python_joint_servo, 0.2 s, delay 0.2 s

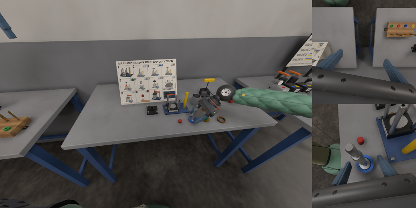R joints 93 64 -103 123 -62 54 -57, 594 -175 37, -15 62 -77, 97 23 0, 70. L joints 12 121 2 100 123 -98 10, 546 656 448, 0 0 -100, 0 100 0, 110. Torso joints 574. Base. Camera 143 10 503, 76 8 -65, 10 -99 0
right.servo_j([1.619, 1.116, -1.805, 2.155, -1.081, 0.938, -1.002])
right.gripper.move(0.070)
left.servo_j([0.209, 2.112, 0.039, 1.741, 2.145, -1.718, 0.168])
left.gripper.move(0.110)
torso.move(0.574)
base.move(0.000, 0.000, 0.000)

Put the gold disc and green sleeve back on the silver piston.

right.servo_j([1.636, 1.204, -1.788, 2.101, -1.006, 1.039, -1.127])
left.servo_j([0.208, 2.112, 0.039, 1.741, 2.145, -1.718, 0.168])
